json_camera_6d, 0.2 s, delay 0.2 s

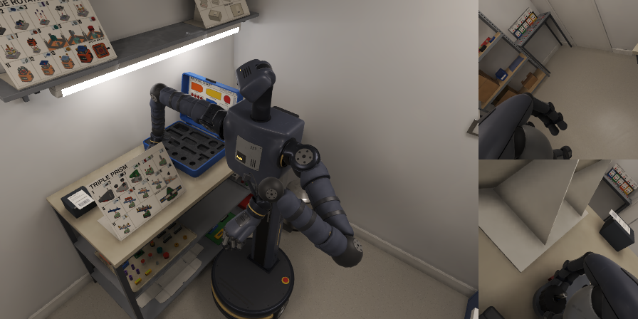R -488 45 1748, -2 77 64, -40 58 -71, 32, tips 14 22 124, 24 69 125, 6 69 125, -10 43 56, -22 42 51. L -10 260 950, -2 77 64, 86 -32 40, 21, tips 15 -29 125, 24 -65 125, 7 -65 125, -10 -41 66, -21 -39 60. Base. Camera 1192, 2 -77 -64
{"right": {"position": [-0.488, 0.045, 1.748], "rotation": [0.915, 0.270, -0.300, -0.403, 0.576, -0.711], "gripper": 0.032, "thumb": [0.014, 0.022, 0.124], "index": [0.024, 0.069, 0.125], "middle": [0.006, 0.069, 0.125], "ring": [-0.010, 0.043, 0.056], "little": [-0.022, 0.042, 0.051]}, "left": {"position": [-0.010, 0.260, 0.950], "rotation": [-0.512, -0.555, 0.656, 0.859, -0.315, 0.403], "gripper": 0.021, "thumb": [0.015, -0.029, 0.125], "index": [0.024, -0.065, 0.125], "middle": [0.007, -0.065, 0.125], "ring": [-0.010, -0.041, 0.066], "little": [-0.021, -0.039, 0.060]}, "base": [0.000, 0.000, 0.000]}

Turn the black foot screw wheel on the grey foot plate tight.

{"right": {"position": [-0.485, 0.045, 1.748], "rotation": [0.723, 0.449, -0.525, -0.691, 0.447, -0.568], "gripper": 0.033, "thumb": [0.014, 0.020, 0.124], "index": [0.024, 0.071, 0.125], "middle": [0.007, 0.070, 0.125], "ring": [-0.010, 0.042, 0.056], "little": [-0.021, 0.042, 0.051]}, "left": {"position": [-0.010, 0.261, 0.950], "rotation": [-0.512, -0.556, 0.655, 0.859, -0.315, 0.403], "gripper": 0.022, "thumb": [0.015, -0.028, 0.125], "index": [0.024, -0.066, 0.126], "middle": [0.007, -0.065, 0.125], "ring": [-0.010, -0.041, 0.066], "little": [-0.022, -0.039, 0.059]}, "base": [0.000, 0.000, 0.000]}
